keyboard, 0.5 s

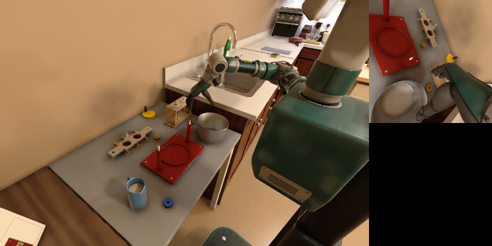R 114 442 775, 30 95 12, -95 29 5, 96, tips 15 -12 123, 21 106 124, 4 106 125, -13 107 122, -28 104 102. Base. Camera 627, 4 58 81, 100 -7 0

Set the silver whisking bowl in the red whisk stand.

> d17 f8 w32 k16 e36 j7
